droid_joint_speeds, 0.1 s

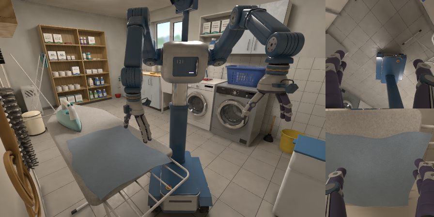R joints 127 4 87 -5 -43 -47, 583 -255 982, -6 -1 -100, 67 74 -5, 126, tips 0 -75 146, 12 74 147, -12 74 147. L joints 129 0 67 0 -61 90, 659 225 1088, 0 0 -100, 0 -100 0, 126, tips 0 75 145, 12 -74 147, -12 -74 147. Torso joints 817. Camera 1152 -136 1296, -94 -1 -34, -1 100 0

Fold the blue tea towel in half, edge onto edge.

[0.04, 0.06, 0.29, -0.19, 0.21, 0.81, 0.00, 0.000, 0.000, 0.000, 0.000, 0.000, 0.000, 0.000, 0.000, 0.000, 0.00, 0.00, 0.00, 0.00, 0.00, 0.00, 0.00, 0.000, 0.000, 0.000, 0.000, 0.000, 0.000, 0.000, 0.000, 0.000, 0.000]
